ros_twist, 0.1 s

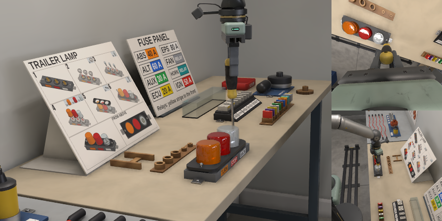R 142 -425 211, 0 0 -100, -90 -43 0, 31. Camera 1404 18 425, -87 -44 -23, -44 90 -4

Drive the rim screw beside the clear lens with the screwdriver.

twist: {linear: {x: 0.000, y: 0.000, z: 0.000}, angular: {x: 0.02, y: -0.03, z: 2.03}}
gripper: {position: 0.023}
